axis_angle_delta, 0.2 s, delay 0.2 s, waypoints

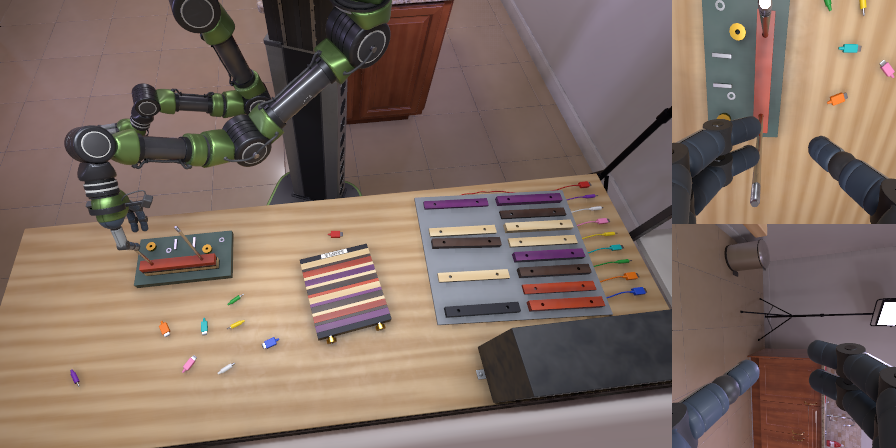R 359 -553 967, 62 -74 -26, 17 -20 97, 34, tips 0 -26 146, 12 25 146, -12 25 146. L 657 -139 1138, 9 5 -100, 90 42 10, 34, tips 0 26 146, 12 -24 146, -12 -24 146. Base. Camera 878 431 1923, -45 -15 -88, -32 95 0

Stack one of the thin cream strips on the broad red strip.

right position: 0.0 0.0 0.0; rotation: -1.00 -0.09 0.04 0.1; gripper: 3.4; thumb: 0.0 0.0 -0.1; index: 0.0 0.0 -0.1; middle: 0.0 0.0 -0.1
left position: 7.6 12.1 0.5; rotation: 0.51 -0.86 0.03 31.3; gripper: 3.3; thumb: 0.0 -0.1 0.0; index: 0.0 0.1 0.0; middle: 0.0 0.0 0.0
base: 0.0 0.0 0.0
